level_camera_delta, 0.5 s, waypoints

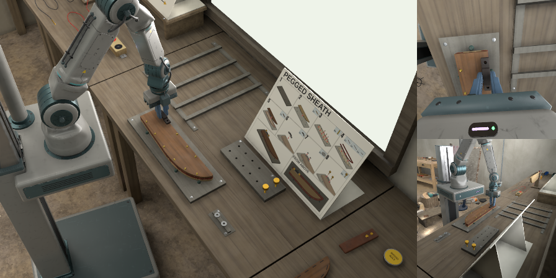R -179 1332 1300, 1 100 0, 83 -1 55, 17. Base. Camera 2190, -1 75 66, 100 1 0

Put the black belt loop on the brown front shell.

R498504500500500500483 B500500500
